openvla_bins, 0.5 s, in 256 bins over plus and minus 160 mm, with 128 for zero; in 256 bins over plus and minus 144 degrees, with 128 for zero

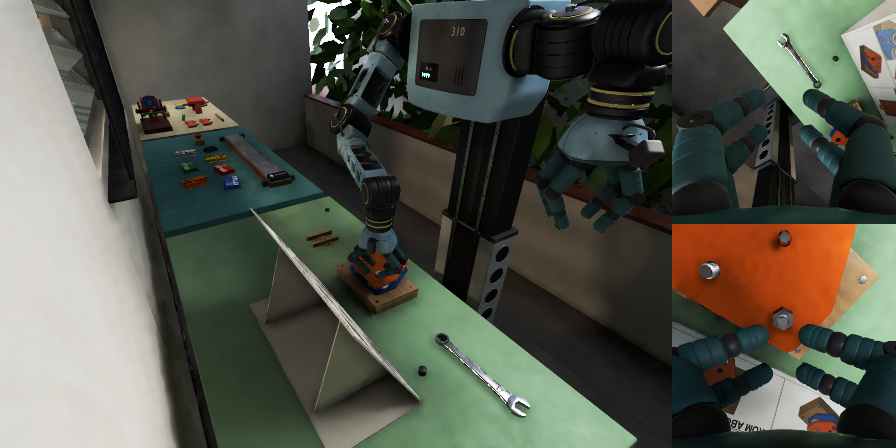R 100 122 862, 3 87 50, 90 19 -39, 20, tips 19 -18 109, 19 18 109, -19 18 109, -19 -17 109. L 327 -13 481, 2 86 50, -99 -6 14, 30, tips 19 23 131, 19 -23 131, -19 -23 131, -19 23 131. Base. Camera 620, -2 -86 -50

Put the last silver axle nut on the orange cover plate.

109 68 176 127 104 114 45 128 128 128 128 128 128 128 128 128 128 128 128 128 128 128 128 128 128 68 128 128 128 128 128 128 128 128 128 128 128 128 128 128 128
